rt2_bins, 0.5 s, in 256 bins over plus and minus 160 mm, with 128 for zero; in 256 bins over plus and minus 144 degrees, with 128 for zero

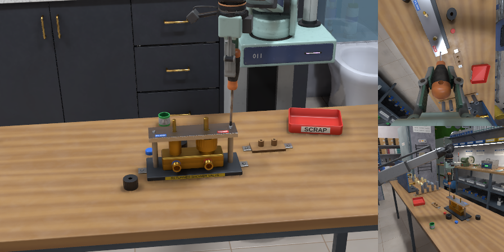R 829 -265 273, 0 0 -100, -95 31 0, 30. Base. Camera 2130 -461 798, -89 6 -46, 8 100 -2

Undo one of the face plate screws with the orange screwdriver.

0 127 127 132 128 128 160 199 128 128 128
